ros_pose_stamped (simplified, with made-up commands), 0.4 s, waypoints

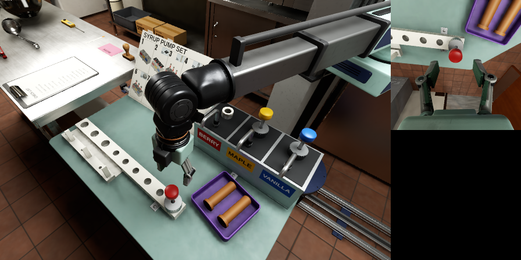R 74 -892 180, 2 -4 -100, 88 48 0, 64. Base. Camera 323 -987 634, -57 35 -75, 50 86 2
pose: {position: {x: 0.0743, y: -0.8921, z: 0.1802}, orientation: {x: 0.508, y: 0.861, z: -0.014, w: 0.019}}
gripper: {position: 0.0644}
base: {forward: 0.0000, left: 0.0000, turn_left: 0.000}

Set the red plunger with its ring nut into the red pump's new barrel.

pose: {position: {x: 0.0829, y: -0.9096, z: 0.0763}, orientation: {x: 0.505, y: 0.863, z: 0.000, w: 0.002}}
base: {forward: 0.0001, left: 0.0000, turn_left: 0.000}
